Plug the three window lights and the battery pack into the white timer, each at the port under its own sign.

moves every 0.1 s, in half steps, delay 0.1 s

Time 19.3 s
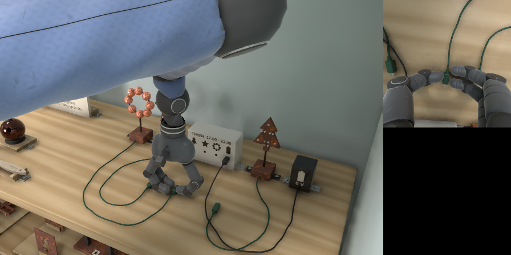C530 R487656444500600500409500542012t500481658i515516660m485515660e504517352

Rt500498500i500495500m500500499
R496502500t500502499i500498499m500497499
Rt500509495i500494496m500492496
Rt500515492i500490494m500488494
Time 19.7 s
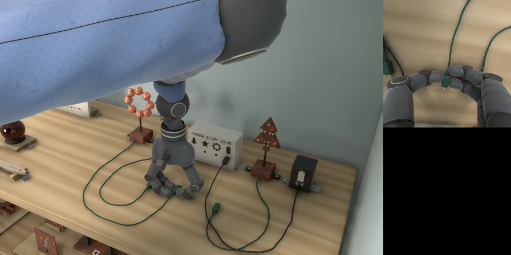C530 R487658444500600500409500542009t500482659i515511660m485514660e505518352

Rt500516491i500488494m500487493
hold
Ri500489494m500486493
hold
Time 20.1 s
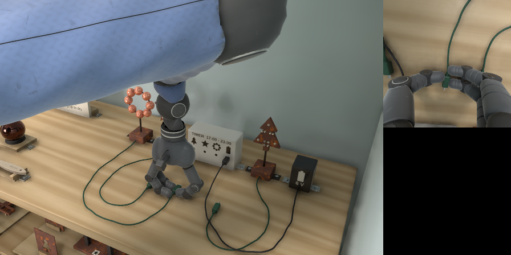C530 R487658444500600500409500542005t500484658i515510659m485513660e505518352

R498500500
R498492500
R500480502498500498500
R505458509495500493500
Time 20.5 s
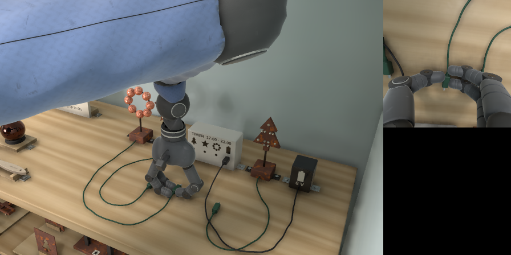C530 R487658444500600500409500542005t500484658i515510659m485513660e505518352

R514442519493500487500
R529444535488498479500e459454575
R540458546482498472500t500514493i500490495m500487494e442462607
R547476555479498468500t500511494i500492496m500489495e432482622
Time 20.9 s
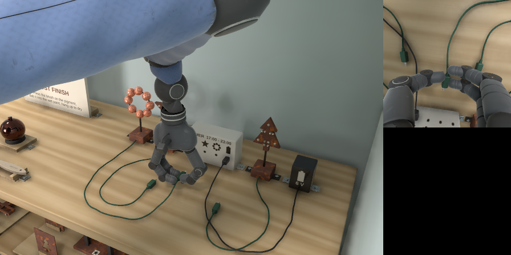C530 R491649448509600495409510541004t500484658i515510659m485513660e500510359

R551492553479500466500t500513493i500490495m500487494e426498626
R555504555481500466500t500515492i500488494m500486493e422516625
R557512558483498468500t500515491m500485492e425538616
R548518545488498479500t500516491e446546583
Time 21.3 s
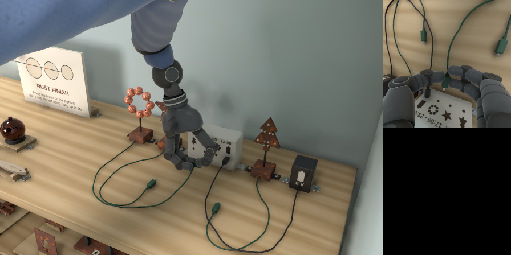C530 R503646459530593482414535538004t500485658i515510659m485513661e485508384

R531520529i500488493
R517510512
R504502502t500514492i500489494
Rt500511494i500491496m500488494
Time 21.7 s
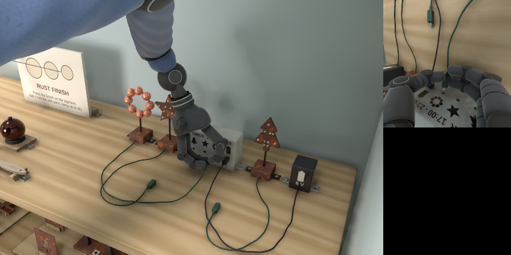C530 R511650466538589477418544535004t500485658i515510660m485513661e478514395

hold
R496498502500500498500
Ri500491495
R500498502500494500500
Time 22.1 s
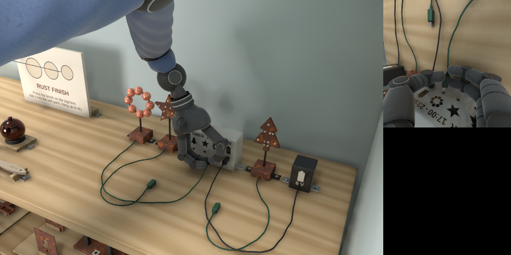C530 R511650466539589477418545535004t500485658i515510660m485513661e477514395

R505498507498486502500
R507498509496486502500
R505498511
R503496510
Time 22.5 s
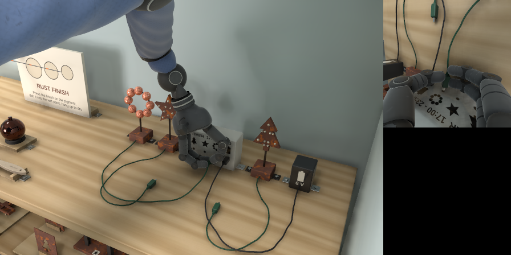C530 R512650467540589479415545529004t500485658i515510660m485513661e477514395

R499494508
R501494510
R502492516t500513492i500490494m500487492
R504494518t500515491i500489494m500485492
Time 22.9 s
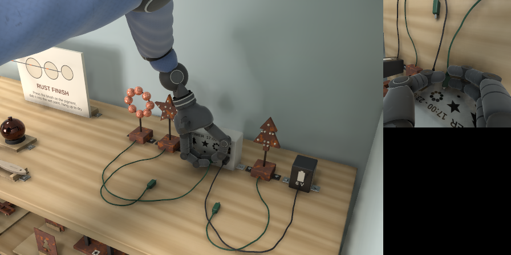C530 R513650469540589478415545528005t500484659i515510660m485513662e476515396

R506494519t500516490i500487493m500484491
R505494514
R503494512
hold
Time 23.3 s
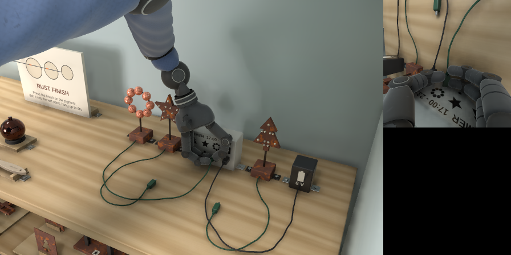C530 R514650470540589478415545528004t500485659i515510659m485513662e475516398

hold
R499496506t500514491i500490494m500486491
R496496502t500505496i500499498m500496495
Rt500495499i500510500m500507497
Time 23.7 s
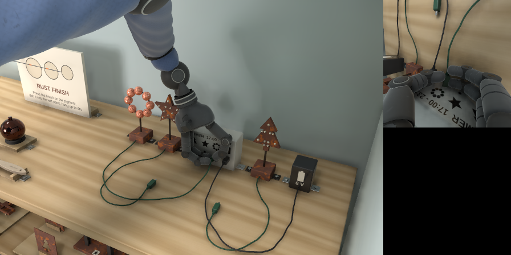C530 R514650470540589478415545528004t500484659i515510659m485513662e475516398

R496494502t500491500i500513501m500510498
Rt500490501i500514502m500511500
R494490499t500494501i500507501m500506501
R490482499t500498500
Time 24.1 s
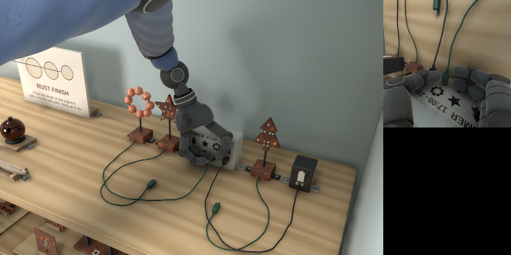C530 R514650471540589479415545528023t500476659i515521660m485522659e475515398

R480472498
R459466484503502506500t500501500e512470477
R441466468509504513500e531462453
R431476461512504519500
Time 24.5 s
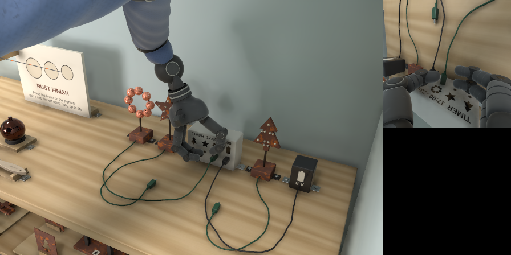C530 R508644468538590480414542529027t500475659i515524660m485524660e477510395

R431490461514506525500
R433500468515508530500
R433506470517508530500
R429512469517508530500e556522417
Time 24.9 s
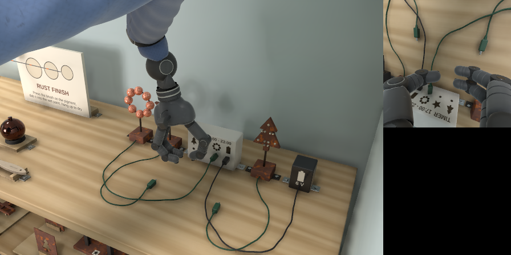C530 R495642462523596488410526536027t500475659i515524660m485524660e488506379

R423518467515508530500
R421528467512506523500
R423536467508504517500
R436536474505502511500
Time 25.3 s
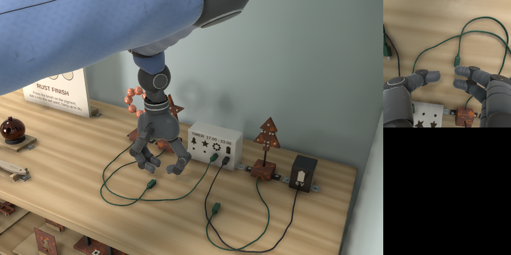C530 R477648454503600498409504542027t500475659i515524660m485524660e498511364

R453530484e509528493
R475516492e502512500
hold
hold
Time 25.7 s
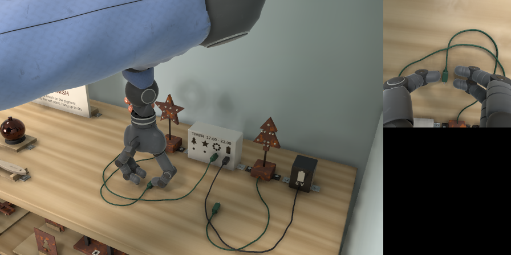C530 R469653450500600500410500543027t500475659i515524660m485524660e500516361

hold
R500500500500496500500t500505500i500495500m500495500
R504504500500492500500
R502514500i500495500m500495500
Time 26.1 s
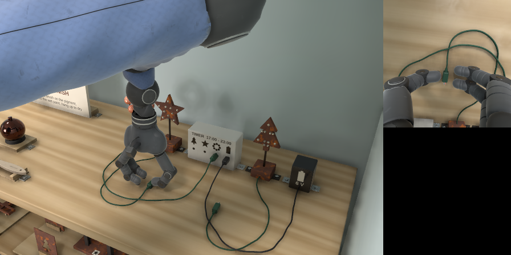C530 R470653450500600500409500542025t500476659i515523660m485523660e501516360

R500522500t500503500i500495500m500495500
R498522500t500503500i500495500m500495500
R498514500t500503500i500495500m500495500
R498506500t500504500i500495500m500495500
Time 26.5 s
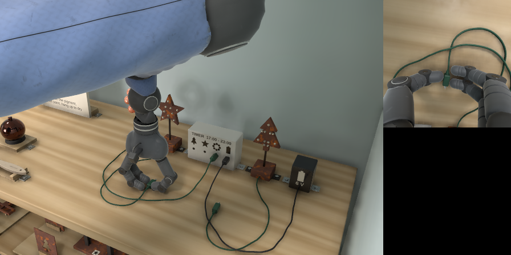C530 R470657450500600500408500540013t500481659i515516660m485516660e501519361

Rt500499500i500495500m500501500
Ri500495500m500501500
Ri500495500
Rt500503499i500498499m500498499
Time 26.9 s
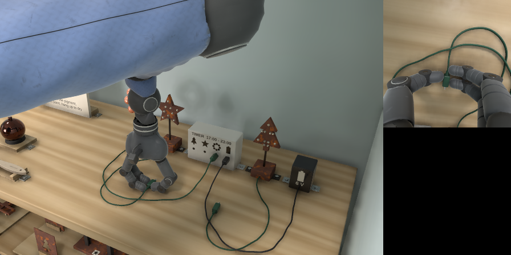C530 R470658450500600500408500540009t500481659i515511660m485515660e501520361

Rt500509496i500494497m500493497
Rt500515492i500490494m500488494
Rt500516491i500488493m500487493
R498498500
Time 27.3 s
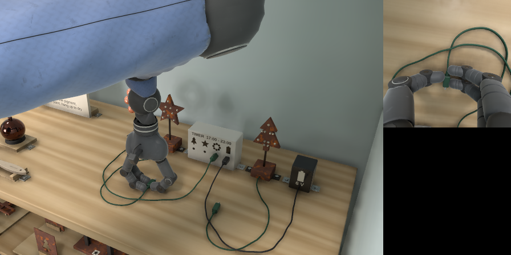C530 R470658450500600500408500540006t500484658i515510659m485514659e501520361

R498490500
R500478500m500487493
R509458507497500494500t500515491
R523442516493500487500t500514492i500489494m500488494e475454536
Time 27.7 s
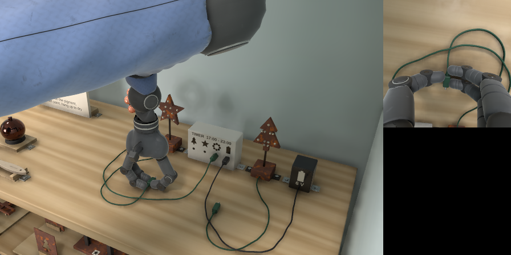C530 R471657450500600500408500540005t500484658i515510659m485514659e501519361

R543444532488500479500t500511494i500491496m500490496e455448568
R564458542483500470500
R574478547479500466500t500512493i500490495m500489495
R578490549479502464500t500514492i500488494m500487494
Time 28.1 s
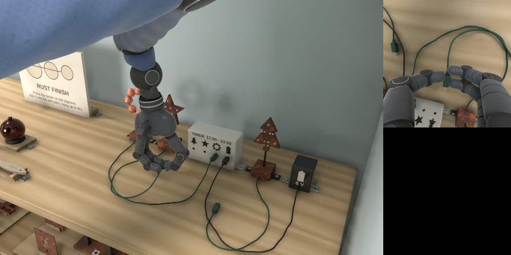C530 R482646457517598490410519539006t500484658i515510660m485514660e493509372

R580504552481502466500t500516491i500487493m500486493e423518611
R580512552483500468500e424534605
R560518542490500479500m500486493e447542575
R536520527e472536542
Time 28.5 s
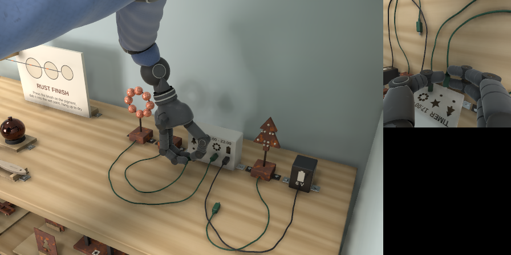C530 R500647468537590478417543535005t500484658i515510660m485514660e478511394

R517512512e490526519
R504504502500498496500t500515491i500488493m500487493e495516510
Rt500513492i500489494m500488494e498508504
Rt500511494i500491495m500489495
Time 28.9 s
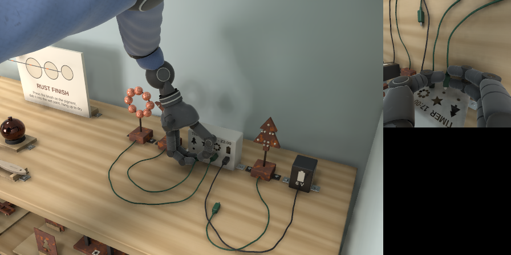C530 R503650470539589477418545535005t500484658i515510660m485514660e474515399

hold
hold
R498500500
R498500498
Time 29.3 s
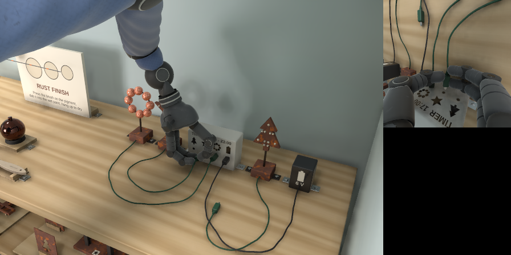C530 R503650470540589477418545535005t500484659i515510660m485514660e474515399

hold
hold
hold
R501496508502502498500
R505494513504502498500
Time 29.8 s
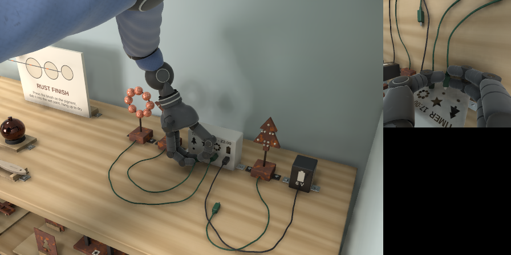C530 R504650470540589477418545535005t500484659i515510660m485514660e474515399

R505494513
R505496511
R503498510
R501496508
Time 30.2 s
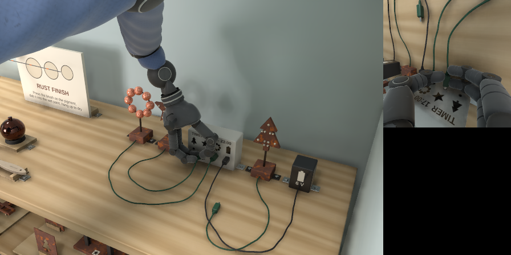C530 R505650473540589478419545536005t500484659i515510660m485514660e474515399

R503494512t500513493i500490495
R506496517t500514492i500489494m500487494
R506496519t500516490i500487493m500486492
R504496516m500485492
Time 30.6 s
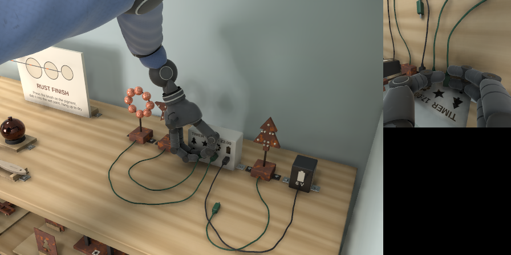C530 R506650475540589478419545536005t500484659i515510660m485514661e473517401

R503496512
hold
hold
R499496506t500514491i500489494m500488493
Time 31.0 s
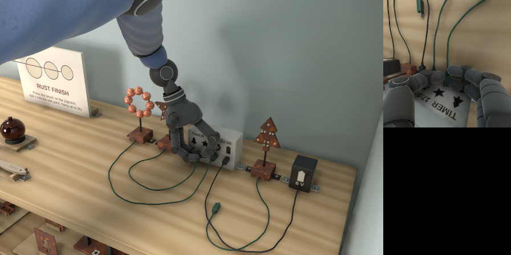C530 R506650475540589479419545536005t500484659i515509660m485514661e472517401

R496496502t500505496i500499497m500496496
R496496500t500495501i500510500m500506499
Rt500491501i500512500m500510499
R496492502t500491501i500514501m500510500
